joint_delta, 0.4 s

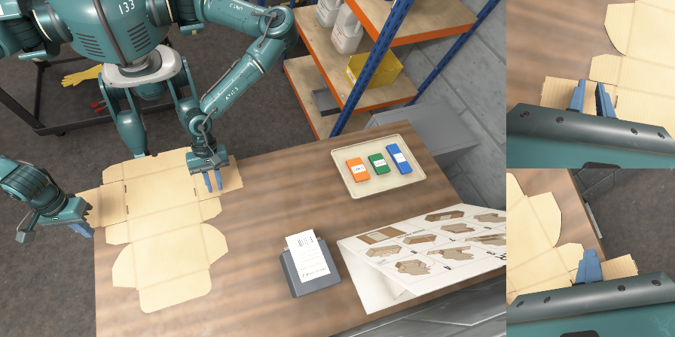R joints 100 41 -115 92 -94 54 -112, 566 -193 900, 33 12 -94, -21 -96 -20, 0. L joints 102 38 -120 109 58 -58 83, 528 162 893, 51 0 -86, -1 -100 0, 18. Torso joints 378. Base. Camera 850 170 1623, -43 15 -89, 28 96 2

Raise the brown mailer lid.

R426517578364759496462500 L480416508577371410690516 B500500500
